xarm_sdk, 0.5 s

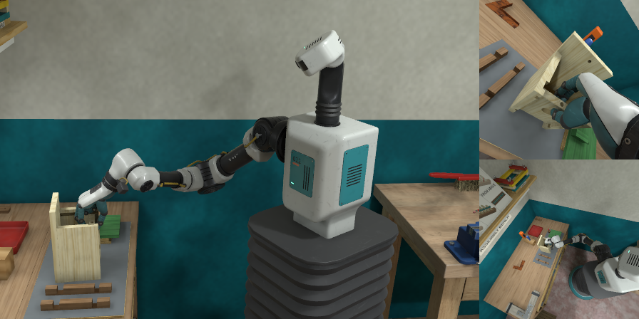R 457 -465 151, 0 -6 -100, 90 -43 2, 11, tips 16 35 123, 24 61 125, 6 61 125, -10 43 56, -22 42 51. Base. Camera 1052 947 954, -59 -73 -36, -79 61 4
arm.set_servo_cartesian([457.4, -465.0, 150.6, 178.7, 3.1, 64.5])
arm.set_gripper_position(99)
arm.move_thumb(15.8, 34.5, 123.3)
arm.move_index(24.3, 60.6, 125.2)
arm.move_middle(6.1, 60.8, 124.8)
arm.move_ring(-10.4, 43.1, 55.5)
arm.move_little(-22.1, 42.1, 50.8)
base.move(0.0, 0.0, 0.0)

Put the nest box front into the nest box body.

arm.set_servo_cartesian([457.3, -464.8, 149.1, 178.6, 3.2, 64.5])
arm.set_gripper_position(184)
arm.move_thumb(15.9, 29.6, 123.4)
arm.move_index(24.2, 65.1, 125.3)
arm.move_middle(6.2, 65.2, 125.0)
arm.move_ring(-10.6, 43.4, 55.3)
arm.move_little(-21.7, 42.0, 50.8)
